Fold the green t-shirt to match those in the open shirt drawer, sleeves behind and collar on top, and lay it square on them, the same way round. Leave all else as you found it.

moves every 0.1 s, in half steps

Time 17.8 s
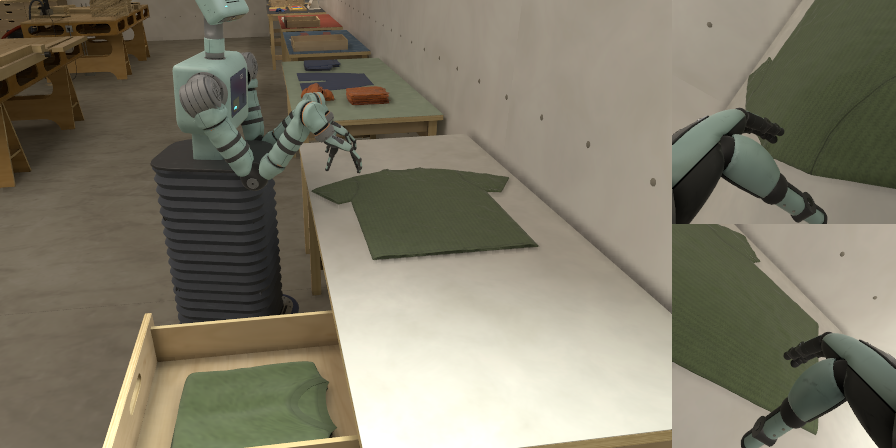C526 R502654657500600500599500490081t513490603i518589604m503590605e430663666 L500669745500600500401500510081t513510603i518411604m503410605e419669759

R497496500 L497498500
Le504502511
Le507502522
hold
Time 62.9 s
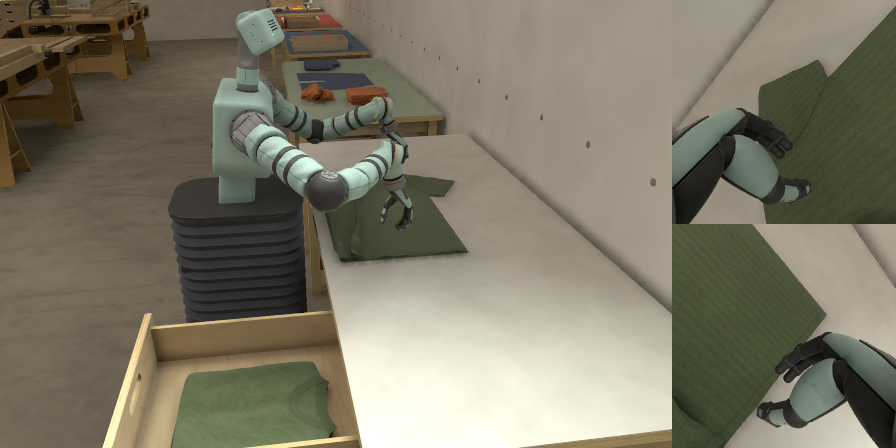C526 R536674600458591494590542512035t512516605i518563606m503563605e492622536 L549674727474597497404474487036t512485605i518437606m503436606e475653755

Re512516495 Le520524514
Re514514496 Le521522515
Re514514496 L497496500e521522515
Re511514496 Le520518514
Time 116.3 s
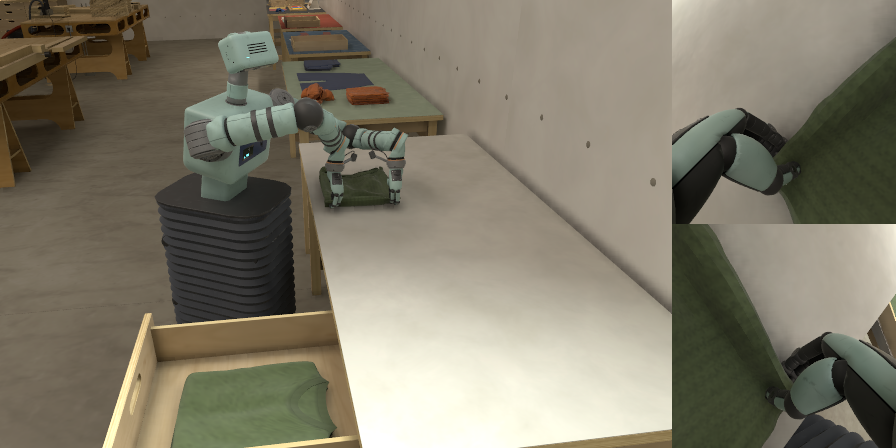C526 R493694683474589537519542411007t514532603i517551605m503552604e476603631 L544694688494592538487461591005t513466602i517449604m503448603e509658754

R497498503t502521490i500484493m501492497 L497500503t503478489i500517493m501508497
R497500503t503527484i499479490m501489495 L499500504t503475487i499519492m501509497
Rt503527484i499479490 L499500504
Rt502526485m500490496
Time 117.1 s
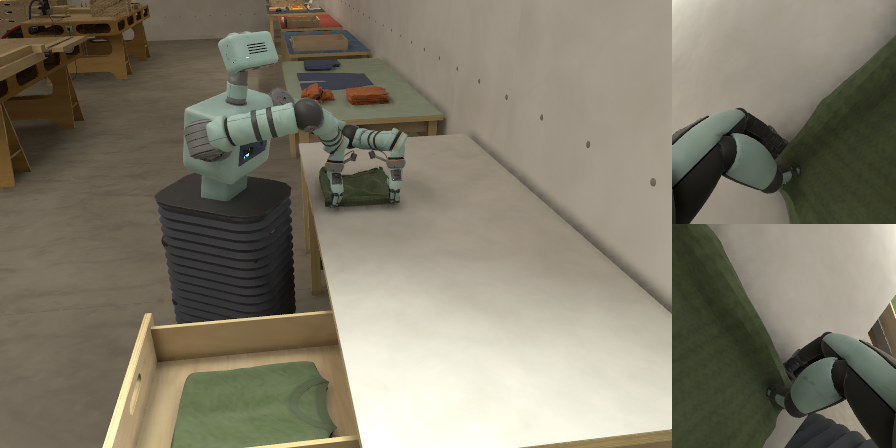C526 R493694684474589537519542411003t515534602i516550605m504549604e477603632 L544695689494592538487461591003t512466603i515451605m504451604e509658755

Ri500476489 Lt505469482i501524488m500511495
Rm501488494
Rt503530482i498476488 Lm500512495
Rt503531482 Lt505468481
Lm499512494
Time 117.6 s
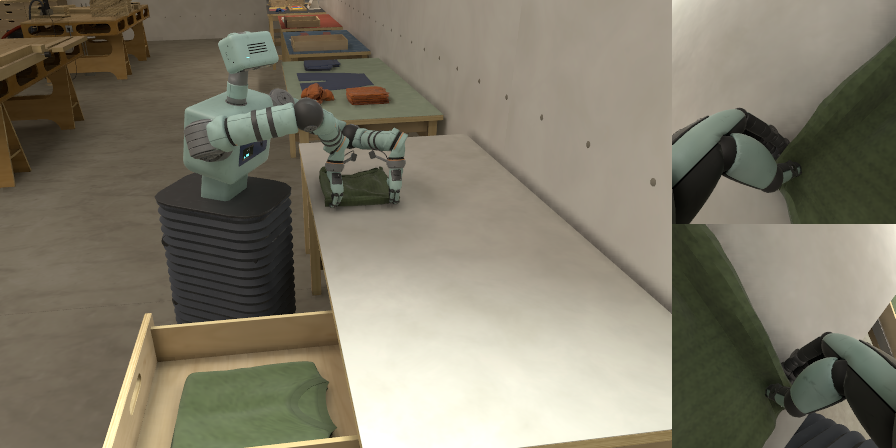C526 R493694684474589537519542411003t515534603i518549605m504549604e477603632 L544695689494592538487461591003t514467603i518451605m505451605e509658755

Li498524488m499512494
Rm500488494
Ri498476487 Lm501512494
Li498524487
Lt504467480
Rm501488494
hold
Rt503532481
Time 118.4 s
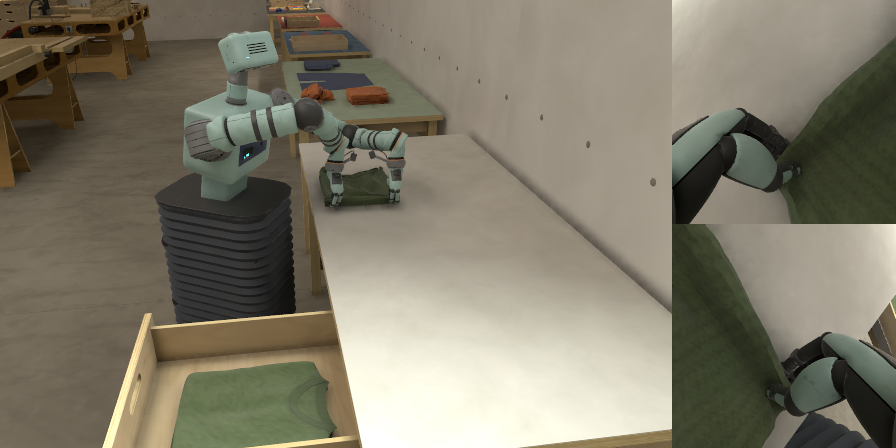C526 R493694684474589537519542411003t515534603i518549605m502549605e477603632 L544695689494592538487461591003t514467603i518451605m504452605e509658755

Ri498475487m502488494
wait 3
R497494497 L497494500
R497488497 L499488502
R497484497 L499484502
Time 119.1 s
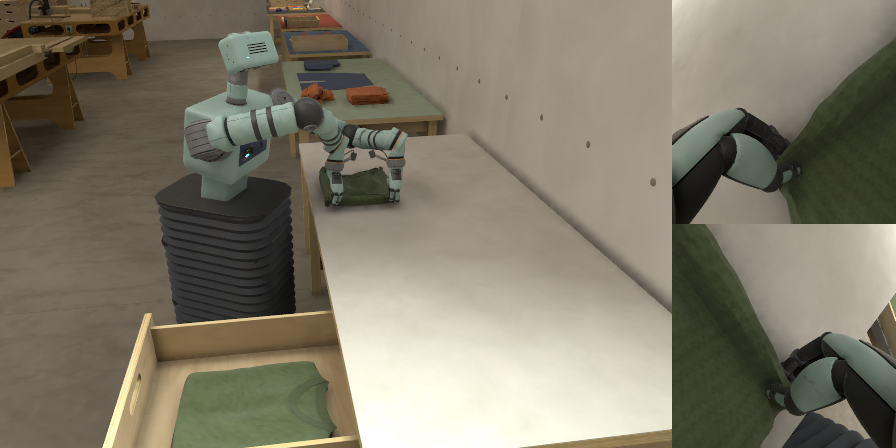C526 R493693684474589537519542411002t516534603i518549605m503549605e476602632 L544694689494592538487461591003t514467603i518451605m504452605e509657755

R497482497 L500482500
R496478499500498500500 L499478502498500499500
R496474502500496500500 L496474505496500499500
R496472505500496500500 L496472505493500499500
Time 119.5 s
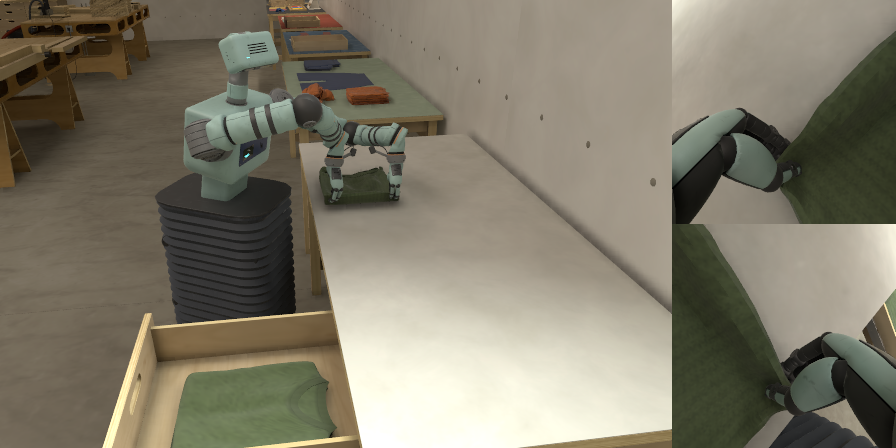C526 R493689684473589536520542412002t516534603i518549605m503548605e476599631 L544690690495593537487463592003t514467603i518451605m504452605e509655757

R496472505500496500500 L496472505493500499500
R496474505500496500500 L496470505493500499500
R498472506500496500500m501488494 L498470506491500498500
R498470506500496500500 L496470507491500498500
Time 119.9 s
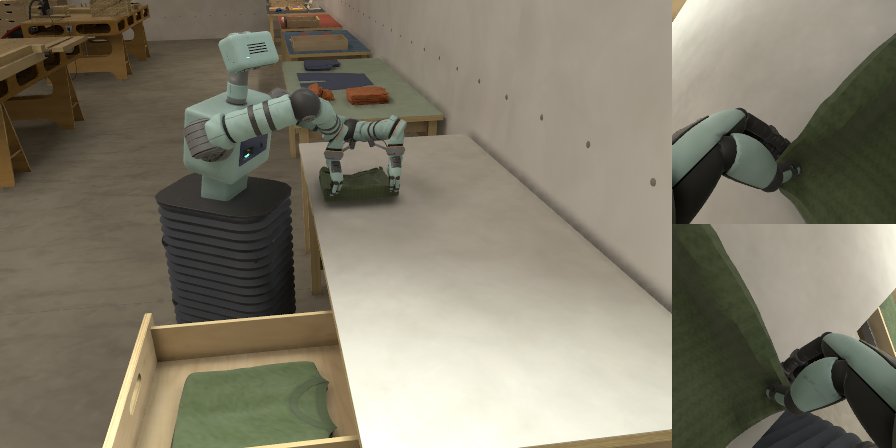C526 R492684685472589535523542412002t516534603i518549605m503548605e475596632 L544684691496595531486469594003t514467603i518451605m504452605e509654760

R496472505 L496470507491500498500
R496472505501498498500 L496470507491500498500i498525487m500513494
R495470506500496500500 L496470507490500499500
R495464509500496500500 L497464510490500499500e497498513
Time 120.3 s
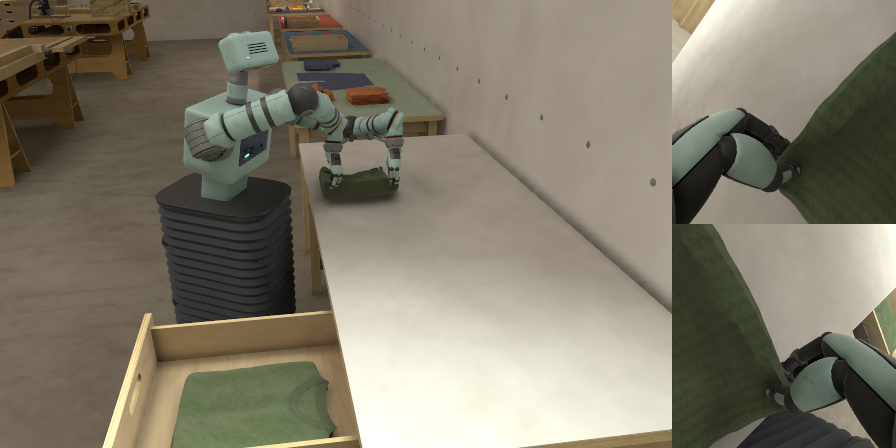C526 R492678686472589535525542413002t516534603i518549605m503548605e473592632 L544678693497597524486476596002t513467603i518451605m503452605e508652764

R497456513500496500500 L496454515488500498500e496496517
R496452515500496500500 L494452516487500500500
R496456515500496500500 L496454515488500498500
R495472509 L498472509493500499500
